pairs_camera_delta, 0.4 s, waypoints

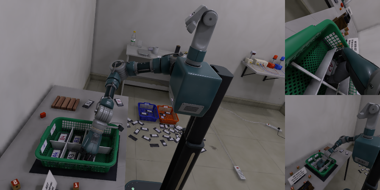R -261 296 926, -50 73 47, 3 56 -83, 45, tips 15 6 125, 15 89 125, 6 44 69, -10 41 61, -21 40 56. Base. Camera 784, 21 -85 -49

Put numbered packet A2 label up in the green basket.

position x=+0 y=+3 z=-2 grip=-15 thumb thumb_x=+1 thumb_y=+5 thumb_z=+0 index index_x=+1 index_y=-4 index_z=+1 middle middle_x=+0 middle_y=+0 middle_z=+0 ring ring_x=+0 ring_y=+0 ring_z=+0 little little_x=+0 little_y=+0 little_z=+0 | base forward=+0 left=+0 turn_left=+0.0
